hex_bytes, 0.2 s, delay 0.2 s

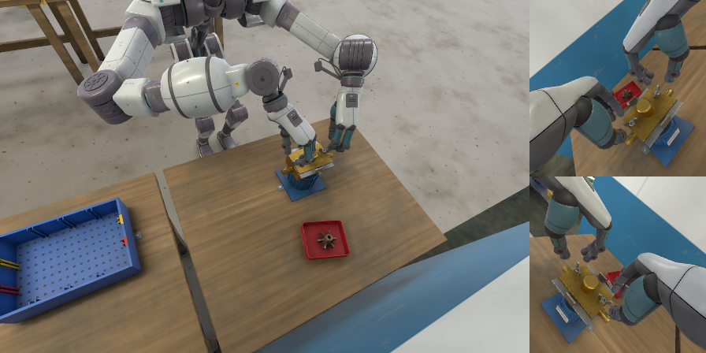R 151 616 456, 6 100 -7, 73 -9 -67, 26, tips 21 34 153, 34 81 154, 9 81 154. L 283 615 520, 2 100 -9, -6 9 99, 27, tips 21 -34 153, 34 -81 155, 9 -81 154. Base. Camera 823, 8 85 51, 100 -10 0

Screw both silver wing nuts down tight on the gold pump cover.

7C17EB7E97A5809805C738008008008008008008008008007B781A7E5847801808C64800800800800800800800800800800800800
